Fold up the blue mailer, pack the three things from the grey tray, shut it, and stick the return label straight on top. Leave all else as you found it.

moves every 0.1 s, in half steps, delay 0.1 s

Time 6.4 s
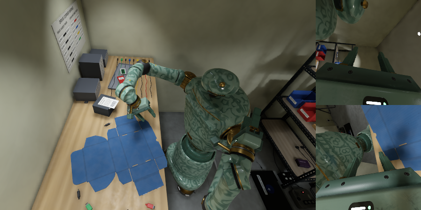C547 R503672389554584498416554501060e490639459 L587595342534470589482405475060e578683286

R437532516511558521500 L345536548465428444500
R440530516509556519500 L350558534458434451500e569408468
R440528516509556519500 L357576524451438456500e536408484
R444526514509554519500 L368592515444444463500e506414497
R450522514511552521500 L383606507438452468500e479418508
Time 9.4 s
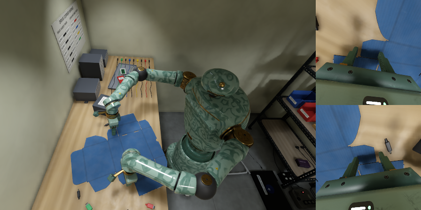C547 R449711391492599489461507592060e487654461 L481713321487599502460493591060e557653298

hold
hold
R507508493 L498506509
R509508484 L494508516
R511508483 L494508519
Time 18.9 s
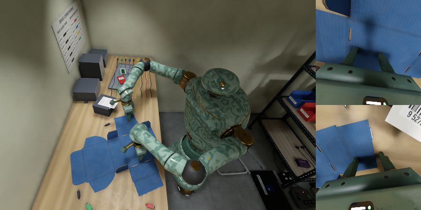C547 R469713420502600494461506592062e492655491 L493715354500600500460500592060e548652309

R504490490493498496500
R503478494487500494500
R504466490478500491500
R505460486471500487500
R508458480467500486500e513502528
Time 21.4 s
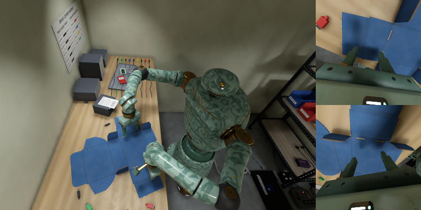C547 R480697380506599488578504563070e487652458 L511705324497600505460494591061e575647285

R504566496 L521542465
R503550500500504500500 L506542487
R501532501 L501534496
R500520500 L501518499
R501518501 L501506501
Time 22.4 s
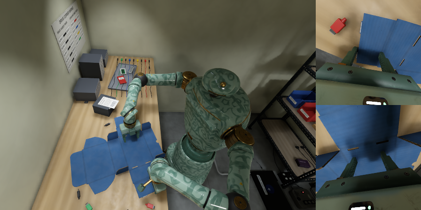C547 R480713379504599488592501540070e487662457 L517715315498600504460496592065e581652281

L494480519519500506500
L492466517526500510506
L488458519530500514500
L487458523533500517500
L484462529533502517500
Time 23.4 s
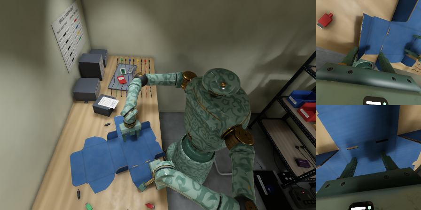C547 R480713379504599488592501540070e487662457 L513698323487595530462468587062e586652279

L477458549470500489500
L474452555474500490500
L473454559481500491500
L478448548490500496500
L487446529
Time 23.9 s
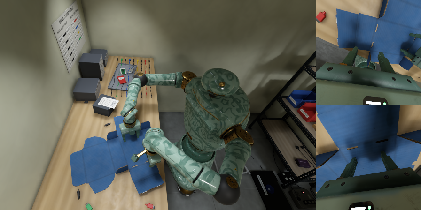C547 R480713379504599488592501540070e487662457 L507687338497600508460492591060e567637293

L495466512
L496488502
L499500499
hold
L500504500501492499504
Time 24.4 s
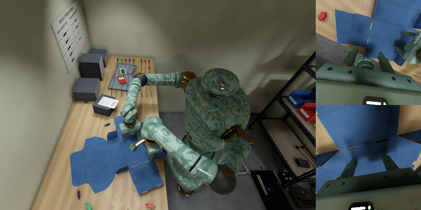C547 R480713379504599488592501540070e487662457 L505679342497600506460493591060e565632297

L505520515504456501500
L511538529509416502504
L514546535510400504500
L514548538510396501516
L516554550511396499500
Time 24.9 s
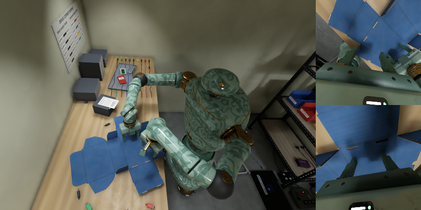C547 R480713379504599488592501540070e487662457 L508686347491599508420488559068e565638294

L523560564514398497526
L528568577515398492500
L526570578517406491500
L514564550511440494500
L501556514
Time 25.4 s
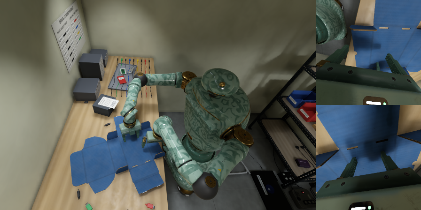C547 R480713379504599488592501540070e487662457 L514703365488599509406491468110e557654298

L493550496
L490546493
L484528491
L480508490
L478496488496498507500
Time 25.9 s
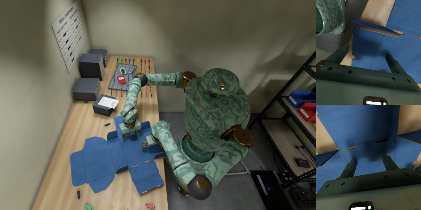C547 R480713379504599488592501540070e487662457 L513714367489599510409495459110e555661299

L484482491495498512500
L488470495495498514500
L484460494494498516500
L478458491495498514500
L471460490496498510500
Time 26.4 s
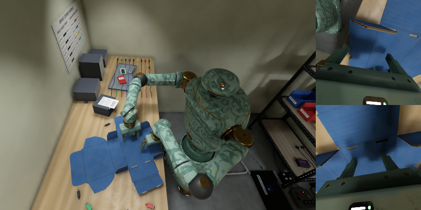C547 R479713379504599488592501539070e487662457 L511709365482598507410487458110e556657299

L468468487500500503500
L468478484504500496500
L465494482506502487500
L467510486508504480500
L494514497508502480500
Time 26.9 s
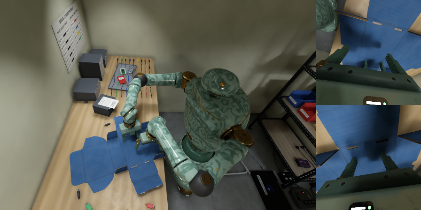C547 R479713379504599488592501539070e487662457 L502702362483598508410488458110e555654300

L523510510506502487460
L533506514
L532502513501500499460
L522500509501500499460
L513500506501500499460
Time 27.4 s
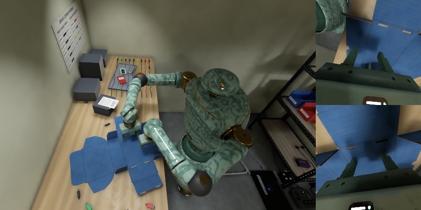C547 R479713379504599488592501539070e487662457 L506704363494599513408499460056e554656300

L506500503499500499470
hold
hold
L500502500
L500506500
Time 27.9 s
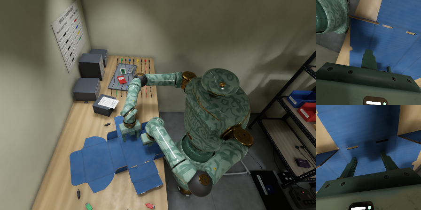C547 R479713379504599487592501539070e487662457 L508704364494599512408500460000e554655300

L499508499
L499512499
L499512499
L500508500
hold
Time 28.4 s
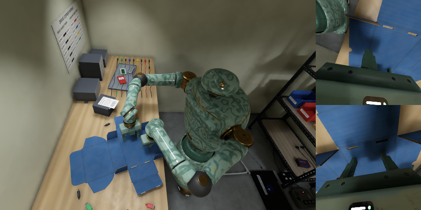C547 R479713379504599487592501539070e487662457 L508707364494599512408500460000e554657300

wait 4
L497500497
hold
hold
hold
L507502501499500501537
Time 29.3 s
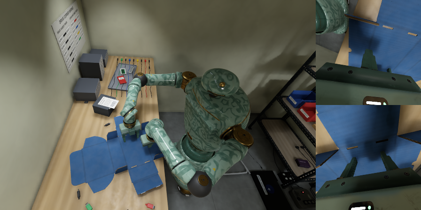C547 R479713379504599487592501539070e487662457 L508707364494599512408500460000e554657300

L513502504496500502540
L513502506493498502540
L513502506492498500540
L510504504492500500540
L507508504493500502532
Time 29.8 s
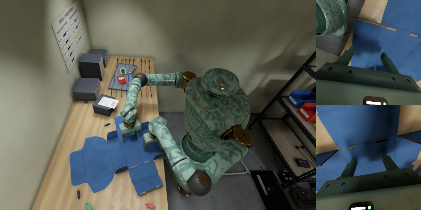C547 R479713379504599487592501539070e487662457 L511707365493600507409496459089e554656301

L507518504
L504528501
L499534499
L497534497
L491522495
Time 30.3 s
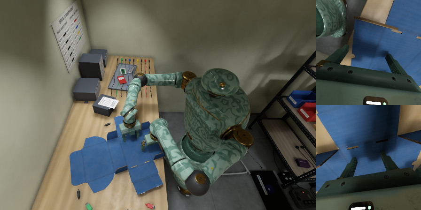C547 R479713379504599488592501539070e487662457 L512715366492600504409495459110e553659302

L483510492
L480508490
L480506490497500506500
L485494492495500512500
L487480494494500516500
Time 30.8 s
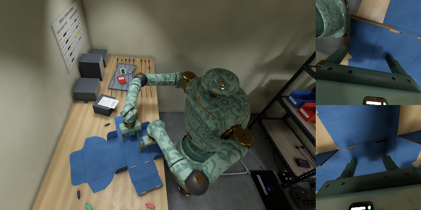C547 R479713379504599487592501539070e487662457 L511715365494600505409497459110e553659302

L485466492494498519500
L483460492497498519500
L484462494499500516500
L480464492501500511500
L475470488503500503500
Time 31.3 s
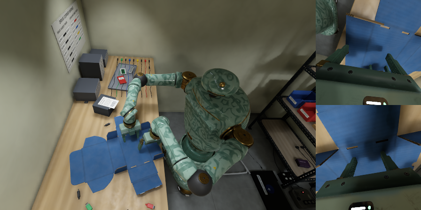C547 R479713379504599487592501539070e487662457 L507706364480598502411482459110e554654301

L470480486507500495500
L465496485511502488500
L470510486513502482500
L494514497511502483500
L522510509506502487460
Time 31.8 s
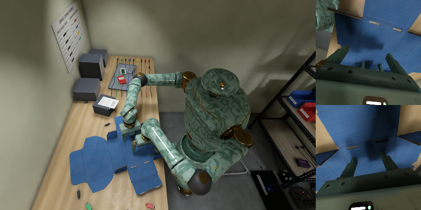C547 R479713379504599487592501539070e487662457 L500704360489599510409494459110e554654301

L533506514504502493500e504498496
L530502514501500496460e505496494
L520500510500500500460
L513500506500500500460
L507502501500500500486
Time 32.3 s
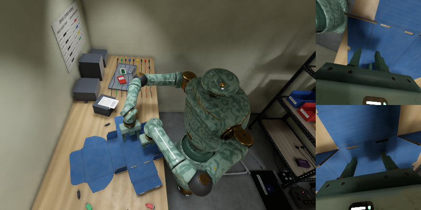C547 R479713379504599487592501539070e487662457 L507705364494599513408499460029e554655301

hold
L500500500
L499500501500500500475
hold
L499500499
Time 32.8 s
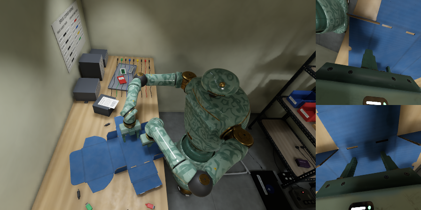C547 R479713379504599487592501539070e487662457 L507705364494599512408499460000e555655300

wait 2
L500504500
L500508500
L499512499
L499514499
hold
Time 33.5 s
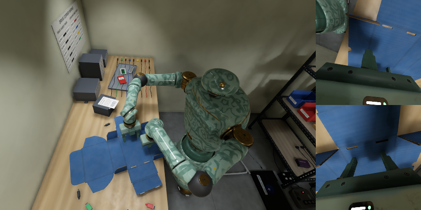C547 R479713379504599487592501539070e487662457 L507706364494599512408499460000e555656300

hold
hold
L515502495497500497539
L532506491496500496540
L536508490494502497540
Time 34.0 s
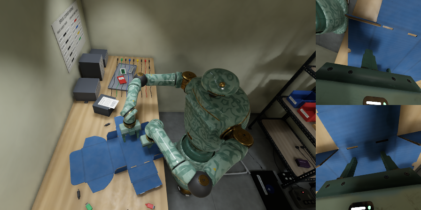C547 R479713379504599487592501539070e487662457 L509707363495599512409500460010e555656300

L536508487493502496540
L536508479493500493540
L535512467494500492522
L533518449492500490500
L527520438492500488500
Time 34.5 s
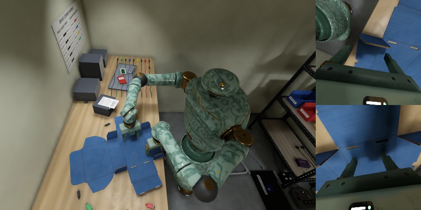C547 R479713379504599487592501539070e487662457 L519710358499600506408501460100e559656295

L508514456
L486506479498502496500
L474490490500502497500
L471476490501500496500
L476470491
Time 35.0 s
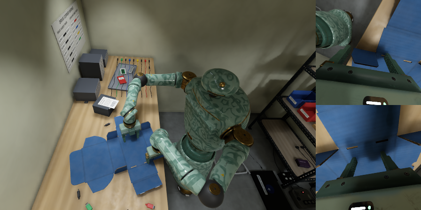C547 R479713379504599487592501539070e487662457 L519712348505600502408506461100e563655292

L481472494
L478470491497500506500
L473468489496500510500
L463468488494498513500
L455470484492500517500
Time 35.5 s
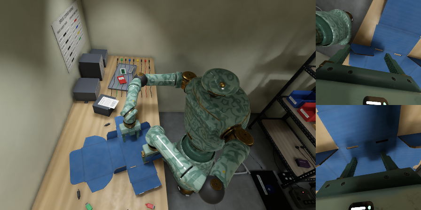C547 R480713378504599487592501539070e487662457 L514703346505600502408505461102e562649294

L447476481492500517500
L448486480492500517500
L487498496494500513500
L536498514496500510509
L555500526499500510500
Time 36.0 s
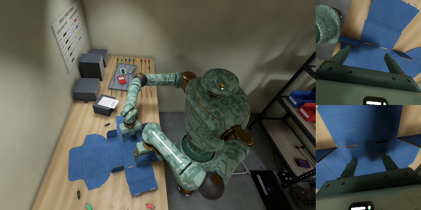C547 R480713379504599487592501539069e487662457 L505698343493600496408492461100e561645296

L551502533500500508500
L532506545505500510500
L511512556510500512500
L496516561513500512500
L489514560512500511500
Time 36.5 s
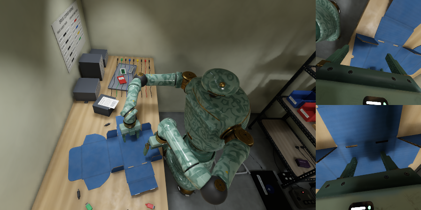C547 R480713379504599487592501539069e487662457 L516699354482598499410483460109e563648293

L492508539507500507500
hold
hold
hold
L509516476496508480485
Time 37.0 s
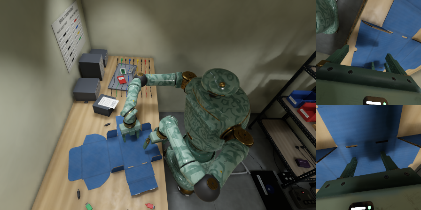C547 R480713379504599487592501539069e487662457 L514700362477597504411481459109e559652296

L521532454491516462478
L520538448491514465500
L518536451495508476493
L515530457499504486500
L513522465502502491500
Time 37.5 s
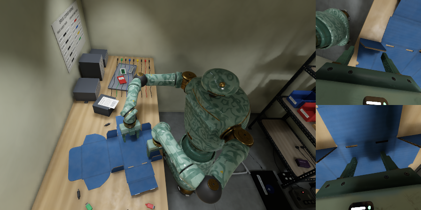C547 R480713379504599487592501539069e487662457 L518708352500600501405500468080e561652294

L506512481503500494500
L500504494500498497473
L499502499
hold
hold
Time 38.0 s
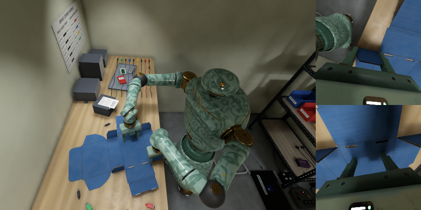C547 R480713379504599487592501539070e487662457 L520711347505600502405505468061e564654292

L500500500500500497500
L499498499504500487500
L496494499510500474500
L493490496512500463500
L490488496514502455500
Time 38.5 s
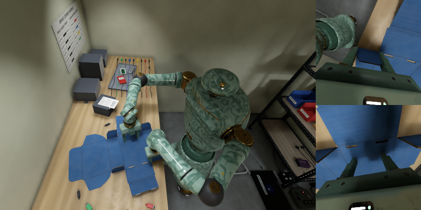C547 R480713379504599487592501539070e487662457 L520710347515599505406516468061e562653293

L486490495516502450500
L486490495518500451500
L489494498510498471500
L493498499504498493500
hold
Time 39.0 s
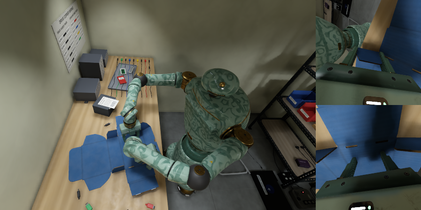C547 R480713379504599487592501539070e487662457 L517707346553583517421556474061e551651305

hold
L493500499504500484500
L489498498509500470500
L487496496510500468500
L487498496510498474500
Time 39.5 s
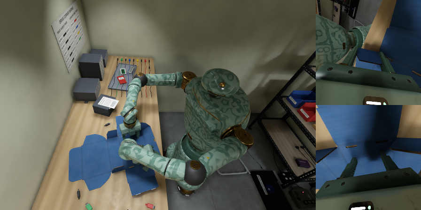C547 R480713379504599487592501539070e487662457 L516706346563575520429566477061e547651310

L490500499506498484500
hold
hold
hold
L506506503492500520500
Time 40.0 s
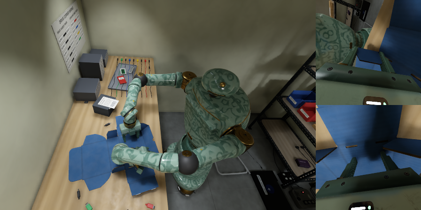C547 R480713378504599487592501539070e487662457 L515706345572566524438575480061e543652318

L513510504485500543500
L514512502483500552500
L511510502484500547521
L507506501489500536500
L503500506491500527530
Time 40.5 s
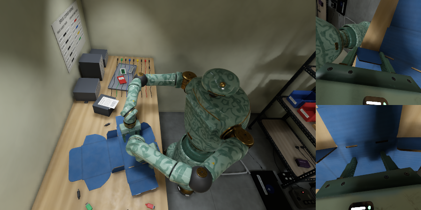C547 R480713378505599487592501539070e487662457 L518708346544589514416546472076e554651301

L491498530492500541500
L481494556492498563504
L475490572495496574500
L472488575498496571500
L481490550501498544500
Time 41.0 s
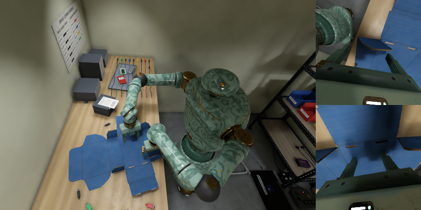C547 R480713378504599487592501539070e487662457 L515707357497600507405499468110e559652296

hold
hold
hold
R501520501 L490512499500498503500
R501522501 L481522497499498507500
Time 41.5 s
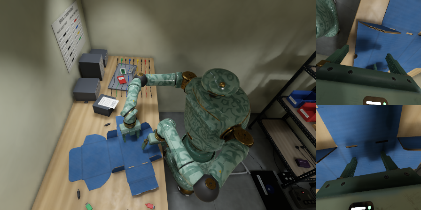C547 R480713378504599487592501539070e487662457 L513706363477597507408480467110e559654296

R501524501 L480522495497500506500
R501526501 L481516494497500506500
L484510494
L486502495
L486492495
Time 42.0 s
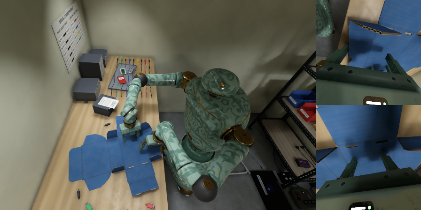C547 R480713378504599487592501539070e487662457 L508710362472596505409476466110e558656296

L483482495500500500500
L480480492500500497500
L476480491503500494500
L470482489504500493500
L465486487504500490500
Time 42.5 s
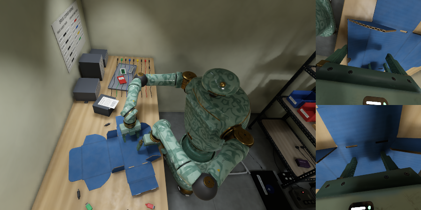C547 R480713378504599487592501539070e487662457 L506705361477597507408480467110e557654297

L458496486505502486500
L461504486506502481500
L488512495505502483500
L517512505504502487460
L529508510
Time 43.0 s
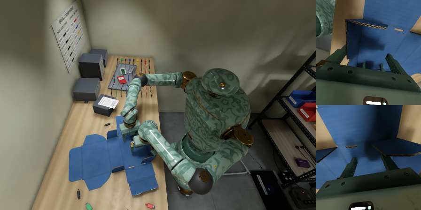C547 R480713378504599487592501539070e487662457 L500705359494599513405498468106e554653301

L527502509500500500460
L520502508500500500460
L513502504500500500475
hold
hold
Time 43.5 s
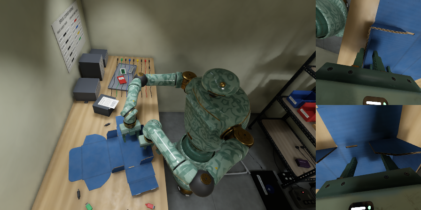C547 R480713378504599487592501539070e487662457 L506705361496599513405500468026e555653300

hold
L496500499500500500474
hold
L497502500
hold
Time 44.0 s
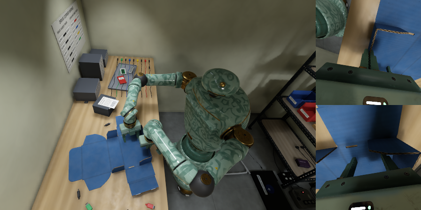C547 R480713378504599487592501539070e487662457 L506705361495599513405499468003e555653300

L500504500
L500508500
L500512500
L500518500
L500522500
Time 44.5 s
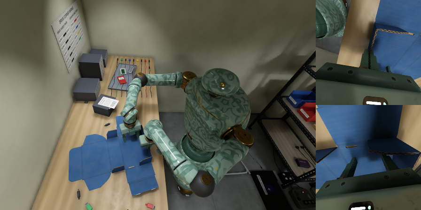C547 R480713378504599487592501539070e487662457 L506705361494599512405498468003e555653300

hold
hold
R499500499 L499524499
R493476496501498499506
R470462489500502500500 L500526500
R445466480502506504512 L500528500
